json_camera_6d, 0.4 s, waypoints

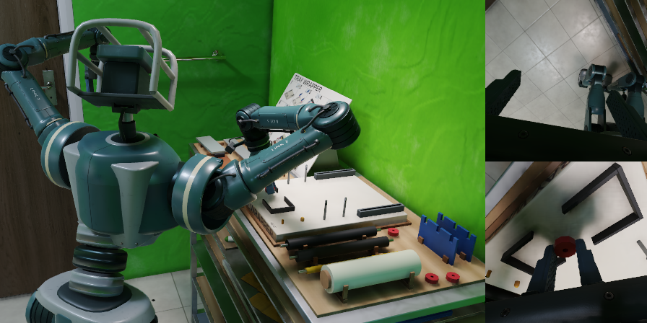R 79 71 1349, 28 90 32, 14 -37 92, 25. L -459 -205 1609, -3 93 37, 86 21 -46, 110. Base. Camera 640, 3 -93 -37
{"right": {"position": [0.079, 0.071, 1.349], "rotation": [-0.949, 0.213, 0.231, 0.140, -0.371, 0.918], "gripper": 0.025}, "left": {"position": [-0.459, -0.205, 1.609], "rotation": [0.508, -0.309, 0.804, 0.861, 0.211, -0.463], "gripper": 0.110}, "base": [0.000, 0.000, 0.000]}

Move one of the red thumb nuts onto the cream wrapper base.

{"right": {"position": [0.079, 0.079, 1.353], "rotation": [-0.949, 0.210, 0.233, 0.144, -0.367, 0.919], "gripper": 0.016}, "left": {"position": [-0.459, -0.205, 1.609], "rotation": [0.508, -0.309, 0.804, 0.861, 0.211, -0.463], "gripper": 0.110}, "base": [0.000, 0.000, 0.000]}
